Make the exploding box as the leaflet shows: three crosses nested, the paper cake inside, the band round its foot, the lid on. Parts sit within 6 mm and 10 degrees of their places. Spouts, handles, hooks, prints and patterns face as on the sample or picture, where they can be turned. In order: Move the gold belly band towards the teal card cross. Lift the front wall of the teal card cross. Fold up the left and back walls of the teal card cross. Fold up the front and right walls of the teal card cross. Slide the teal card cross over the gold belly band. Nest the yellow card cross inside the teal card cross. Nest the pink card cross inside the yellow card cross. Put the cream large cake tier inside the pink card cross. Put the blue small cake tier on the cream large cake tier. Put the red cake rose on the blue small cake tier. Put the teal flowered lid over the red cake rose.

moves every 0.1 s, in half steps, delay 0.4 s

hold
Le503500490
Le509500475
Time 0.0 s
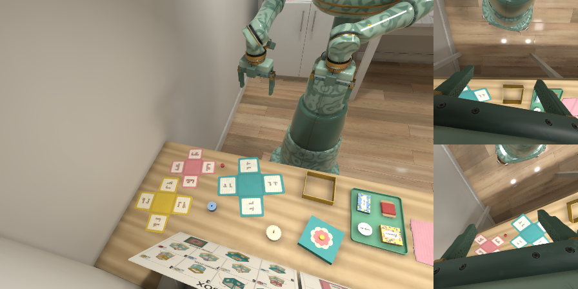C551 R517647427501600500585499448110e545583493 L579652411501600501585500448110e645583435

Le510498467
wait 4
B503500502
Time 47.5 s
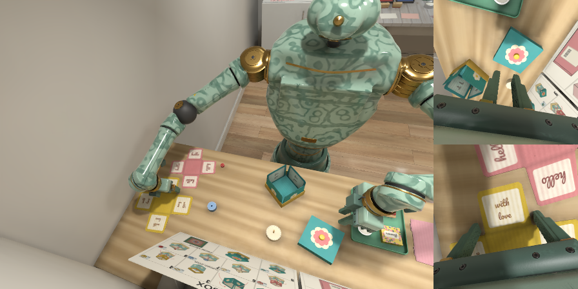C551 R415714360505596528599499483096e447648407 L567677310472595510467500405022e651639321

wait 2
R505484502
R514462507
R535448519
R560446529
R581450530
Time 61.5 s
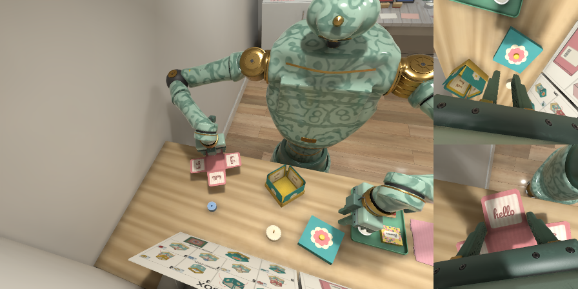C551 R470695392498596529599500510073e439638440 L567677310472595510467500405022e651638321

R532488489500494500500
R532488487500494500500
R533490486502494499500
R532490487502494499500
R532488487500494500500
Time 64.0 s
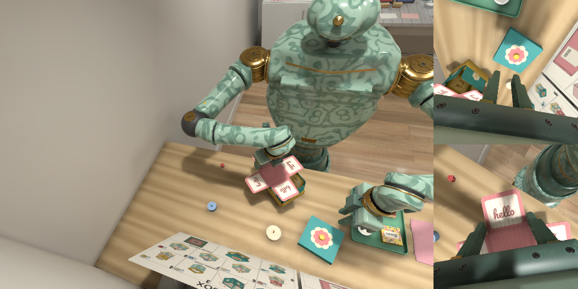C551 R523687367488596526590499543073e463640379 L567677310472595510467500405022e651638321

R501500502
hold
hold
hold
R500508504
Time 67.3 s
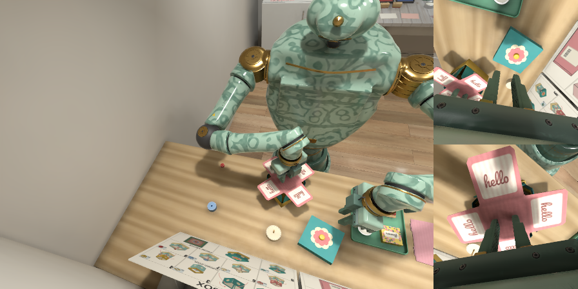C551 R536692353500600500588500547024e470655379 L567677310472595510467500405022e651639321

R499570503e515566537
R500568504e514560535
R499558503e513548532
R500540500
R500524500
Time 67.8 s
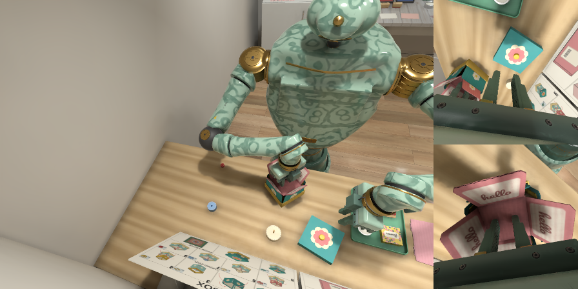C551 R536702352500600500588500547024e472665385 L567677309472595510467500405022e651638321

R501510502
hold
hold
R501476502 L479508501499500498500
R501442502 L454520502498500496500
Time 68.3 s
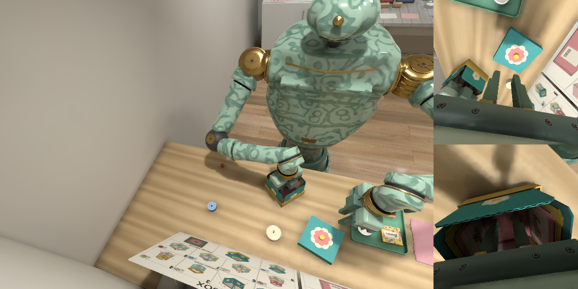C551 R536713352500600499588500547024e474673390 L567677310472595510467500405022e651638321

R500412500 L435530502498500492500
R496400500e479420457 L422536504498498490540
R471412496503492501500e472430478 L416538505496498491540
R442434490504482505500e461444503 L414538505496498491535
R415460485505472506500 L412538506496498491500
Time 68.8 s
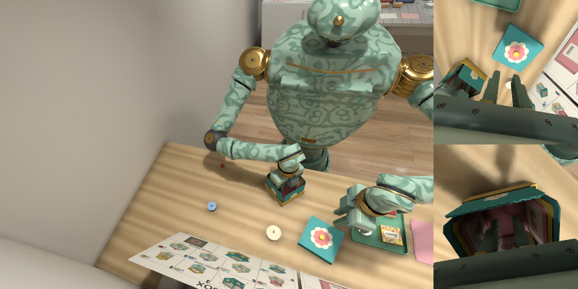C551 R536705353500600499588500547024e472663384 L560680310474596509467500405022e641640319

R398482482505468506528 L412540506494498492500
R394498482505466506500 L416540505495498494500
R391506481506466508500e459492544 L422536504497498493500
R393516480506466508500e464490541 L439526502497498493500
R396524481506466508500 L459516502
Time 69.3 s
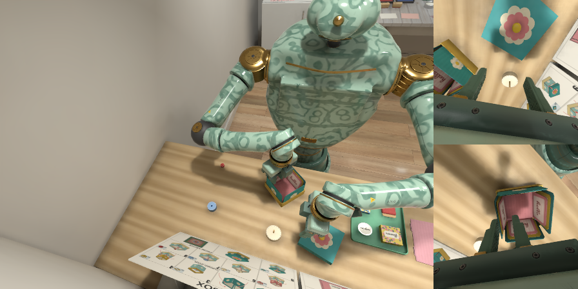C551 R522688350497600501580501560026e461651386 L537691311483598507469501405068e614642321

R398528482504466509500 L480508500
R398532482504466509500
R400532481506468508500e492518530
R403530482504468509500
R422522486503474507500
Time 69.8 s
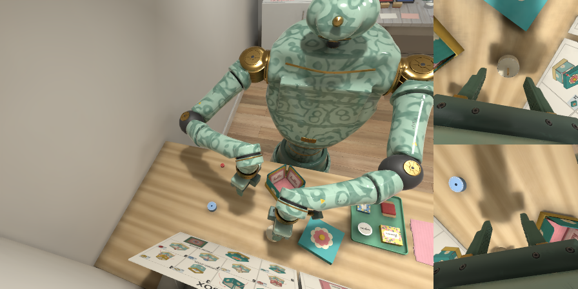C551 R493692344490599505556501583052e453652398 L521699311489599504470501405068e597644327

R447516490503482505500
R475508494
R495502498 L501498502
hold
hold
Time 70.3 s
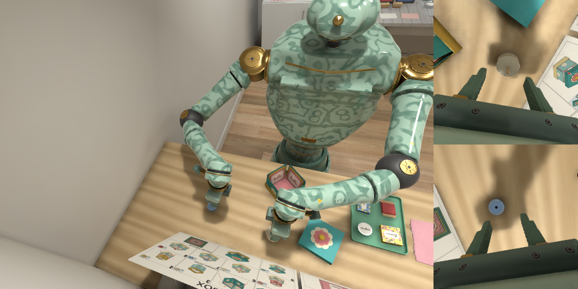C551 R468699340483598507532499595052e452657403 L520699311488599504470500405068e597644327

hold
hold
L496528497499500498500
L493556494
L494564496
L497554499
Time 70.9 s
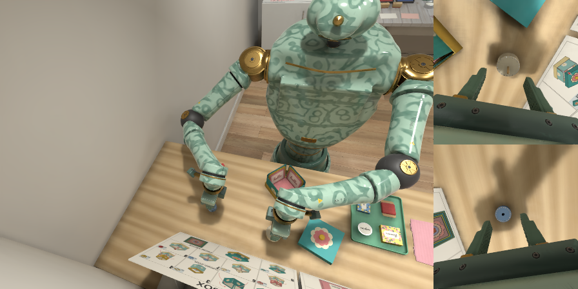C551 R466700339482598506530500595052e452657404 L521699311488599504470500405068e597644327

L501532502
hold
hold
L500498500
hold
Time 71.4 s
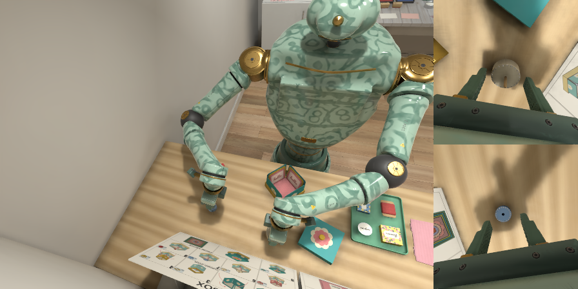C551 R467700339482598506530500595052e452657404 L519712311489599504470501405068e594650331

L500498500500500500481
hold
hold
hold
hold
hold
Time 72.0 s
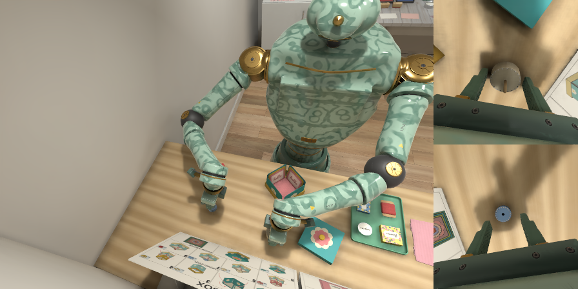C551 R466700339482598506530500595052e452657404 L519713310489599504470500405050e594650331

L503476507
L506450517
L514430535
L520422552
L526418563
L527422571
L531434580
